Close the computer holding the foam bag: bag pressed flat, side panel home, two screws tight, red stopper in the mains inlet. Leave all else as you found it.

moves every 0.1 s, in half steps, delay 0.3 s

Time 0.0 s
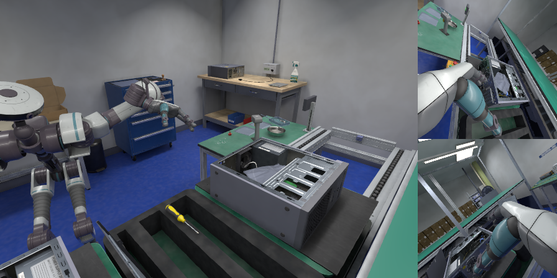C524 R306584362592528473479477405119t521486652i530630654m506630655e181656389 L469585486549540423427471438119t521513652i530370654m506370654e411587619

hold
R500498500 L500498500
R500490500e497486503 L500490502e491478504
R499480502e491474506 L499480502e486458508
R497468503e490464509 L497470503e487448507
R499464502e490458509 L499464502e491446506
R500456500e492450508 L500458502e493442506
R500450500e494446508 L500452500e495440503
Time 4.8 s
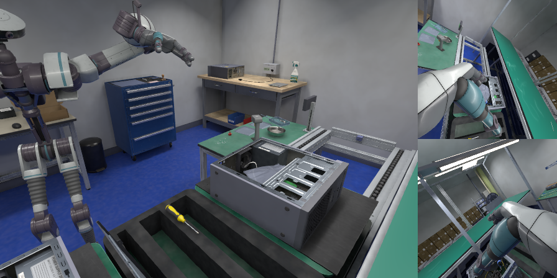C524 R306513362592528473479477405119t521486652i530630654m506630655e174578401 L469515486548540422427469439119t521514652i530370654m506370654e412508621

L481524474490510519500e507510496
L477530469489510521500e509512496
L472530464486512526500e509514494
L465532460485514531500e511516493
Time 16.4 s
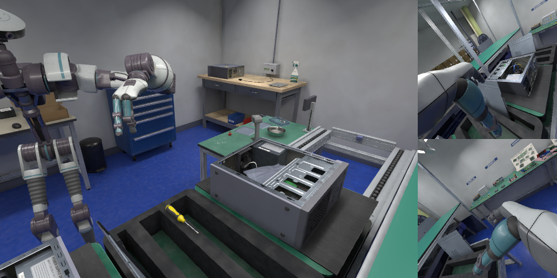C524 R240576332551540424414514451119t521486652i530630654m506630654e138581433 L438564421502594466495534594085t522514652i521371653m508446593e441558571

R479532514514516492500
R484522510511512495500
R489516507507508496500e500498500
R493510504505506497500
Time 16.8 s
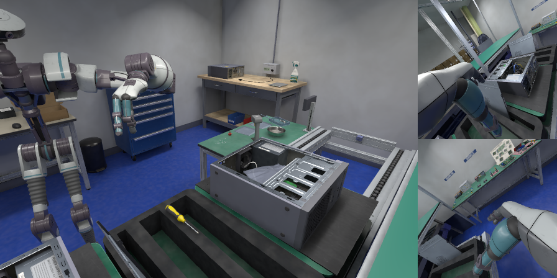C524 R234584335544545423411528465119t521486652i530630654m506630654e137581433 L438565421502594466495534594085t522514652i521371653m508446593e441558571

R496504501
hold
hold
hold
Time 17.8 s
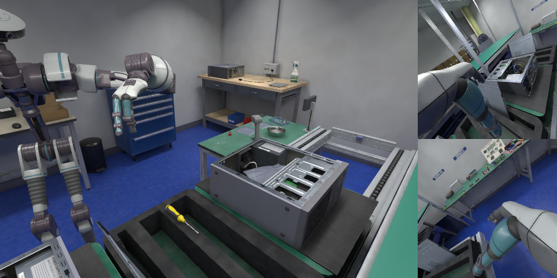C524 R233587336542547423410531470119t521486652i530630654m506630654e138584434 L438564421502594466495534594085t522514652i521371653m508446593e441558571

Re533570508
Re537572509
Re541572508
Re546570509
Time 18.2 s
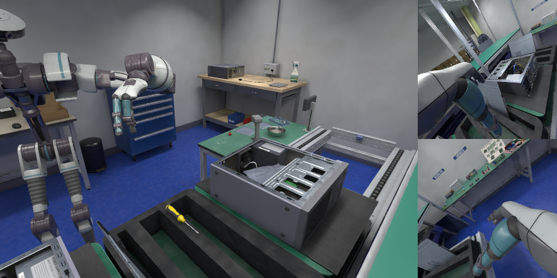C524 R233587336542548423410531470119t521486652i530630654m506630654e144598435 L438564421502594466495534594085t522514652i521371653m508446593e441558571

Re548568508
R500500500e537548507
Re517522504
hold
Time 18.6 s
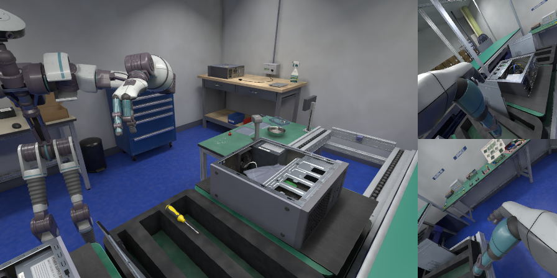C524 R233587336543548423410532470119t521486652i530630654m506630654e153612437 L438564421502594466495534594085t522514652i521371653m508446593e441558571

hold
hold
hold
hold
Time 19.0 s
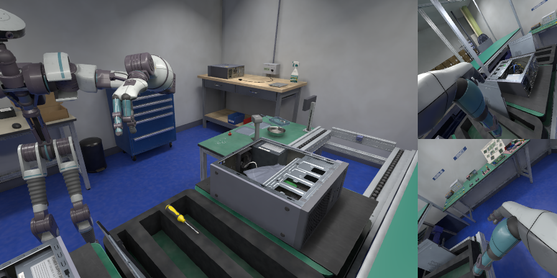C524 R233587336542547423410531470119t521486652i530630654m506630654e155615438 L438564421502594466495534594085t522514652i521371653m508446593e441558571

B502504502
B504508505
B506512508
R506500500500500502500 B508516510
B510520512
B511523515
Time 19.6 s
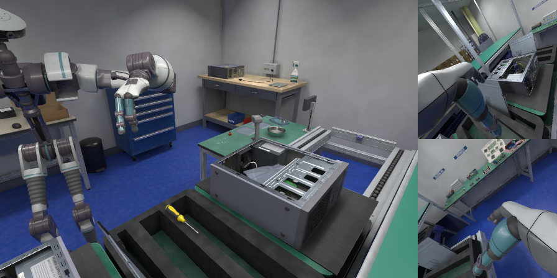C524 R238587335543547423410532469119t521486652i530630654m506630654e160615436 L442564423503594466494534594085t522514652i521371653m508446593e443558573

B513526517
B514529519
B515532520
B516534522
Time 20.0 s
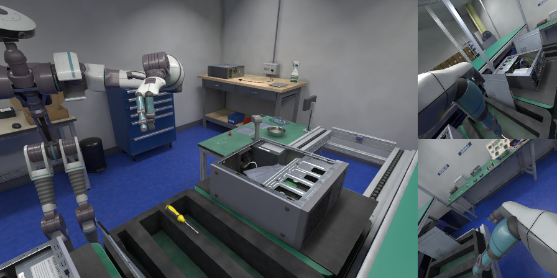C524 R257587334546548425412531465119t521486652i530630654m506630654e175615432 L458564430504594466490534593085t522514652i521371653m508446593e452558581

B518536523
B519538524
B519539525
B519540525
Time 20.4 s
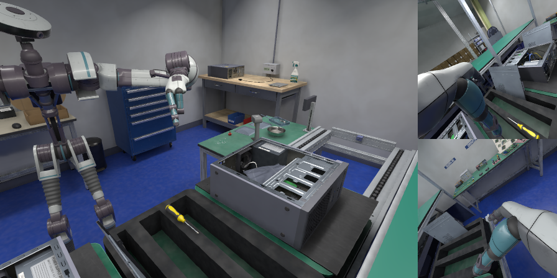C524 R290587334551548429414531459119t521486652i530630654m506630654e197615426 L483564445507594466483534592085t522514652i521371653m508446593e465558593

B519540525
B519540525
B519540525
B518539525
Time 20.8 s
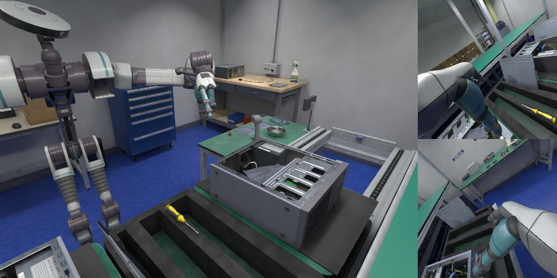C524 R320587336556548432417531454119t521486652i530630654m506630654e224615422 L505564459509594467477534591085t522514652i521371653m508446593e479558607

B517537524
B517535522
B516533520
B515530519
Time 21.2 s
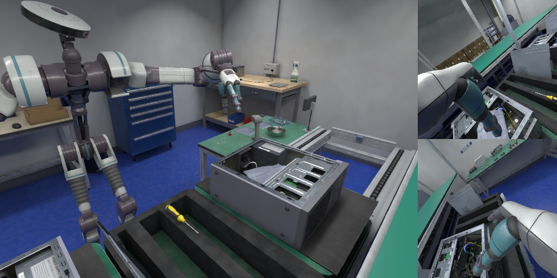C524 R353587341561548436421531448119t521486652i530630654m506630654e251615419 L529565477511594468470534589085t522514652i521371653m508446593e492558623

B513527518
B512524516
B510521513
B509517511
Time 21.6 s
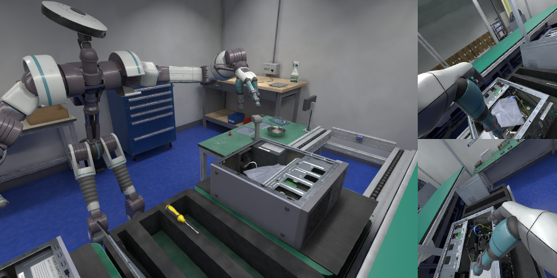C524 R378587346564548440424531443119t521486652i530630654m506630654e273615419 L546564492513594468465534587085t522514652i521371653m508446593e501558636

B507513508
B505509506
B502505503
hold
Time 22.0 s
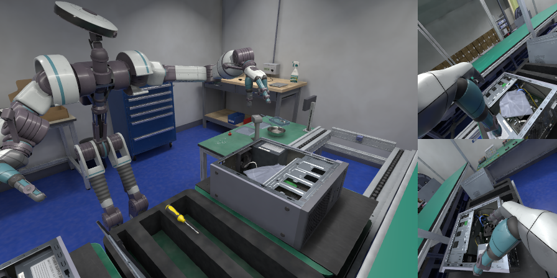C524 R393587350566548442426531441119t521486652i530630654m506630654e285615419 L556564502514594469462534586085t522514652i521371653m508446593e506558644

B500501501
B501502501
B502503502
B502504502
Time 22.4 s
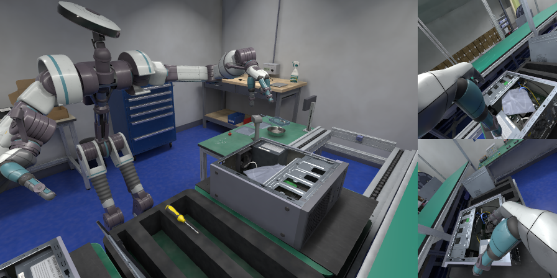C524 R395587351567548443426531440119t521486652i530630654m506630654e287615419 L557564503514594469462534586085t522514652i521371653m508446593e507558645

B502505503
B503505503
B503506504
B503507504
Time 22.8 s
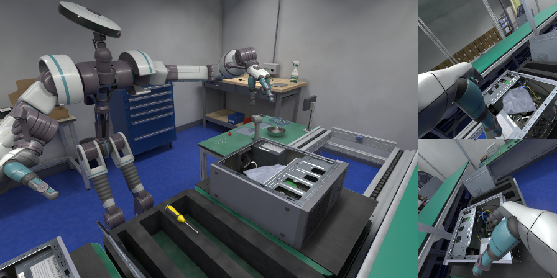C524 R398587352567548443427531440119t521486652i530630654m506630654e290615419 L560564505514594469461534586085t522514652i521371653m508446593e508558647

B504508505
B504508505
B504508506
B505509506
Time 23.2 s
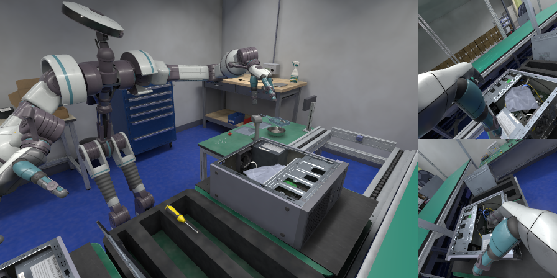C524 R403587353568548444427531439119t521486652i530630654m506630654e294615419 L563564509515594469460534585085t522514652i521371653m508446593e510558650

B505510506
B505510506
B505510506
B505510506
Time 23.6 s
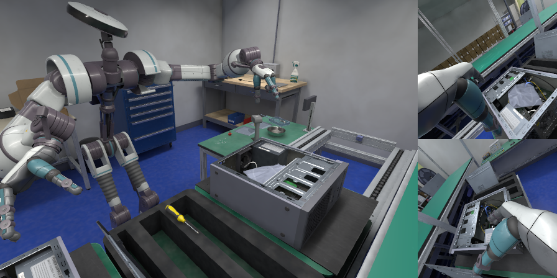C524 R411587356569548445428531437119t521486652i530630654m506630654e301615420 L568564514515594469459534584085t522514652i521371653m508446593e512558654

B505509506
B505509507
B505509507
B504510506
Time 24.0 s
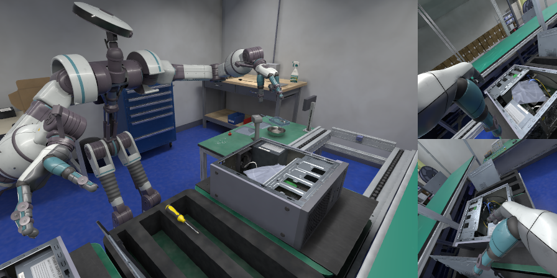C524 R419587358570548446429531436119t521486652i530630654m506630654e307615420 L573564519516594470457534584085t522514652i521371653m508446593e514558658

B504509505
B504508505
B504508505
B504507505
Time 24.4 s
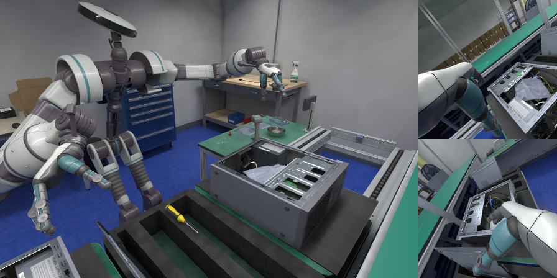C524 R427587361570548448431531435119t521486652i530630654m506630654e314615421 L578564525516594470456534583085t522514652i521371653m508446593e517558662

B503506504
B503505503
B502505503
B502504503
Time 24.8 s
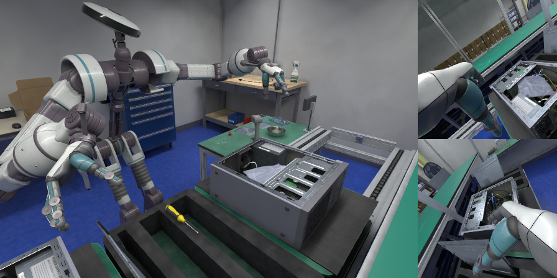C524 R433587363571548449432531434119t521486652i530630654m506630654e319615421 L581564529517594470455534582085t522514652i521371653m508446593e518558666

B501503502
hold
B501501500
hold
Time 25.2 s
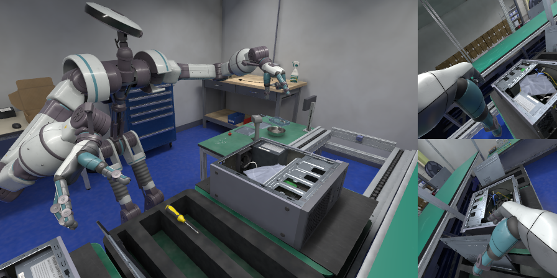C524 R436587365572548449432531433119t521486652i530630654m506630654e322615422 L583564531517594470454534582085t522514652i521371653m508446593e519558668

B501501501
B500502501
B501502502
B501503502
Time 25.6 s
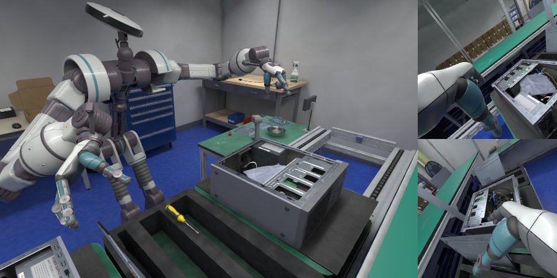C524 R436587364572548449432531433119t521486652i530630654m506630654e322615422 L583564531517594470454534582085t522514652i521371653m508446593e520558668

B502503502
B502504502
B502504503
B502504503
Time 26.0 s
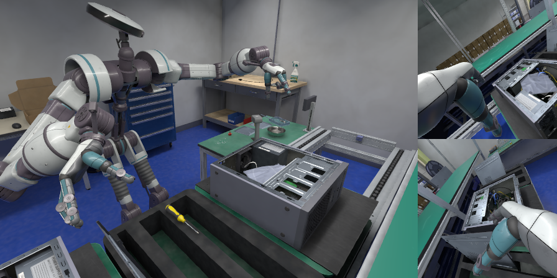C524 R438587366572548450433531433119t521486652i530630654m506630654e324615422 L585564533517594470454534582085t522514652i521371653m508446593e520558669

B502505503
B502505503
B503505503
B503504503
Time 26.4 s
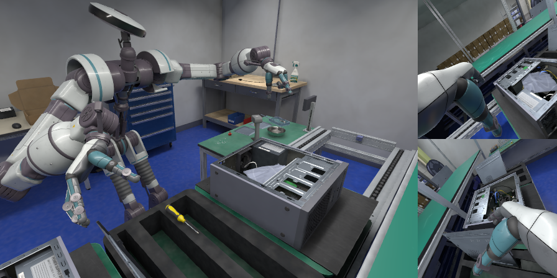C524 R442587367572548450433531432119t521486652i530630654m506630654e327615423 L587564536517594471453534581085t522514652i521371653m508446593e521558671

B502504503
B502504502
B502504502
B501503502
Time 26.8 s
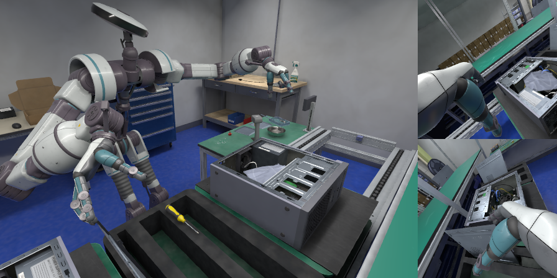C524 R446587368573548451434531432119t521486652i530630654m507631654e330615423 L589564538518594471452534581085t522514652i521371653m508446593e522558673

Rm498497501 B501502502
Rm498496501 B501502501
Rm498495501
hold
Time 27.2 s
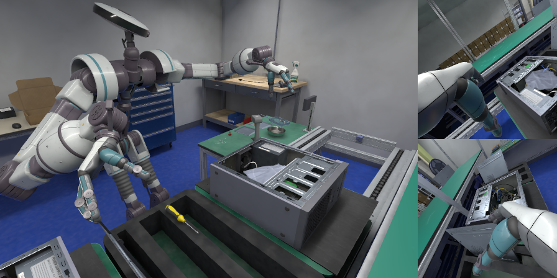C524 R447586369573548451434530432119t521486652i530630654m507633654e332615423 L590564540518594471452534581085t522514652i521371653m508446593e523558675

Rm497494501
hold
Rm497494501
hold
Rm497495501
hold
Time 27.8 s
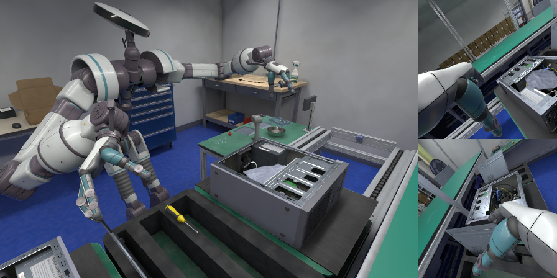C524 R448586370572548450433530431119t521486652i530630654m507630654e332614423 L590564540518594471452534581085t522514652i521371653m508446593e523558675

hold
R502502500500500500500m497497501
hold
R502502500m497497501
Rm497498501
hold
Rm498498501
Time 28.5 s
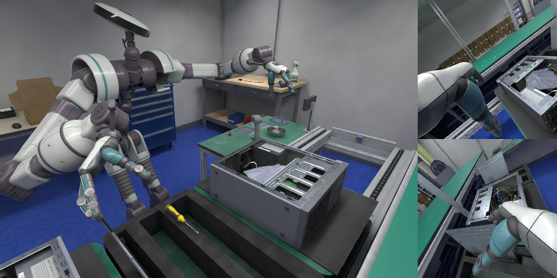C524 R448586370572548450433528431119t521486652i530630654m505629655e332614423 L591564540518594471452534581085t522514652i521371653m508446593e523558675

hold
Rm498498500
hold
hold
Rm499498500
hold
Rm499499500
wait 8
Rm499498501
R498500500t500502501i500498501m500499501 L499502494t500498500i500509502
R489496507t500505501i500495501m500499500 L490510476502498501500t500495501i500513502
R477492516t500508501i500492501m500499500 L479520452502494501500t500492501i500514501
R463484524t500511501i500491500 L468530426505490503500t500490501i500512500
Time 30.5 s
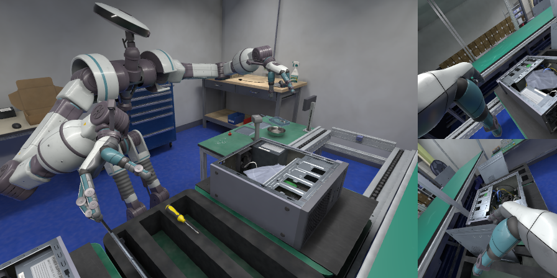C524 R447586370572548450433529431119t521486652i530629654m506631655e332614423 L590564540518594471452534581083t522513652i521373653m508446593e523558675

R454484530t500512501i500490500e462492512 L460536409505488503500t500489500i500510500
R456504530i500490500e454500520 L456538400505488503500t500489500i500510500
R463530526i500490500e453512533 L456538400505488503500t500489500i500511500
R472548518i500489500e455522541 L458540399505488503500t500490500i500511500
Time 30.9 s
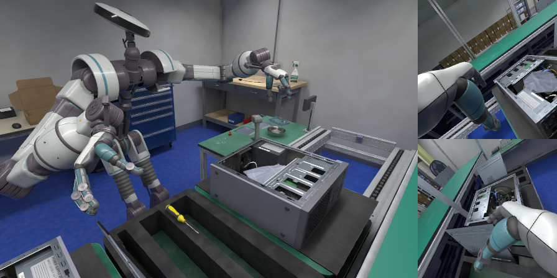C524 R441583375572548450433529431107t521497653i530617655m506630655e326614425 L585570526517595474446531578063t522502653i521390654m508446593e530564664

R476556510t500500498i500489500e458524544 L458538401505488503500t499489500i500511500
R481562507t500504499i500489500e462524545 L456540402507490502500t500489500i501511500
R485562506t500508500i500489500e466522544 L456538402507490502500t500489500i500505500
R489562505t500510500i500489500e472522542 L456538402505488503500t500490500i500504500
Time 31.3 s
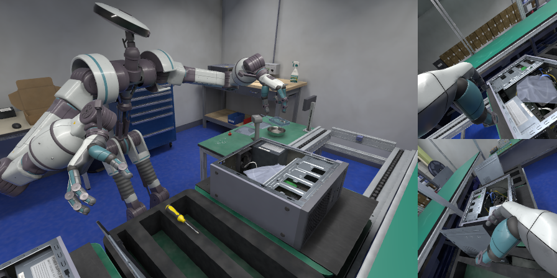C524 R434592379572548450433529431094t522503654i530604655m506630655e317617433 L576578506516596479438527574044t521489653i521403654m508446593e538572644

R492564502t500510500i500490500e475522539 L458544401505488503500t500501500i499500500
R499562494t500509500i500495500e482520534 L460552407505492503500t500493499i501511499m500500498
R503564489t500508500i500496500e487518528 L463560412502494501500t501500500i500501500m500499500
R505564486501500498500t500508500e490516525 L467572422t500495500i500501500
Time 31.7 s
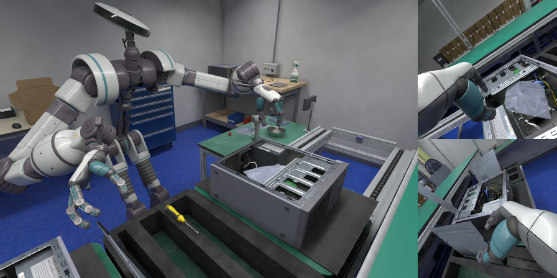C524 R432605380572548450433529431077t522513654i530590655m506630655e311622442 L567587485515598484432522570030t521478653i522409654m508446593e543579621

R505562486t500508500e492516525 L472582431t500499500i500499500
R505560486t500508500e496516524 L479594452t501486498i502514498m500500498
R503560487t500499499i500498499m500498500e495516522 L486600471t500499500i500499500m500501500
R503550489t500510498i500490498m500492501e496512517 L495592487t500497500i500501500
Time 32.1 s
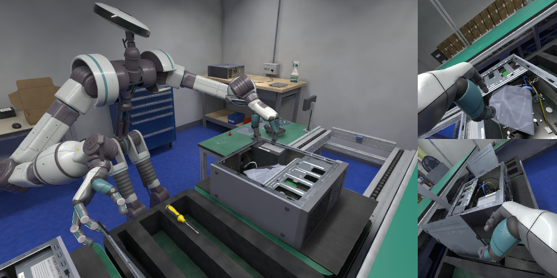C524 R432618377573548451434531432066t522523654i530587655m506630655e309625447 L560601468515598486430520568026t522475653i522412654m508445593e542587604

R504538493t499499500i500501500m500497500e500510515 L500572498t499504501i499491501m500500501
R502528493t499500501m500496500e501508510 L500552502
R499524496t500499501m500495499e500506506 L499540502
Rm500491499 L500518500
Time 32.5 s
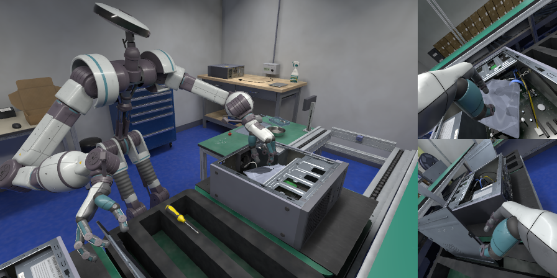C524 R433629374573547451434531432053t522530653i530581654m506625655e308628451 L558620464515598486430521568020t522471653i523415654m509446593e538595603

Rt500503500m500489500 L500504500
Rm500489500
Rm500489500
Rm500489500
